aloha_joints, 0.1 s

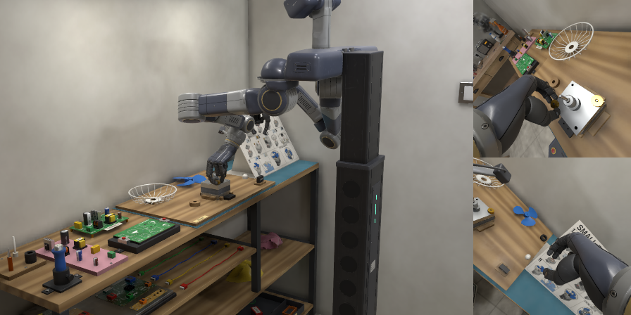R joints 68 41 -60 129 44 -101 13, 406 -237 1041, 0 0 -100, 98 21 0, 29, tips 15 25 124, 24 69 125, 6 69 125, -10 41 66, -21 39 59. L joints 7 80 -110 94 66 -106 161, 405 80 910, 0 -1 -100, -35 -94 1, 18, tips 16 -31 124, 23 -64 125, 6 -64 125, -9 -40 58, -21 -40 52. Torso joints 636. Base. Camera -680 1646 1476, 52 -82 -24, -84 -53 -2
[0.126, 1.402, -1.923, 1.644, 1.153, -1.842, 2.804, 0.19, 0.016, -0.031, 0.124, 0.023, -0.064, 0.125, 0.006, -0.064, 0.125, -0.009, -0.040, 0.058, -0.021, -0.040, 0.052, 1.181, 0.715, -1.043, 2.243, 0.762, -1.762, 0.234, 0.30, 0.015, 0.025, 0.124, 0.024, 0.069, 0.125, 0.006, 0.069, 0.125, -0.010, 0.041, 0.066, -0.021, 0.039, 0.059, 0.636, 0.000, 0.000, 0.000]

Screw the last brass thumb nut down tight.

[0.111, 1.396, -1.905, 1.594, 1.211, -1.867, 2.869, 0.13, 0.015, -0.033, 0.124, 0.023, -0.061, 0.126, 0.007, -0.062, 0.125, -0.010, -0.040, 0.066, -0.021, -0.039, 0.060, 1.182, 0.713, -1.044, 2.244, 0.761, -1.762, 0.234, 0.30, 0.015, 0.025, 0.124, 0.024, 0.068, 0.126, 0.006, 0.069, 0.125, -0.010, 0.041, 0.065, -0.022, 0.039, 0.060, 0.636, 0.000, 0.000, 0.000]
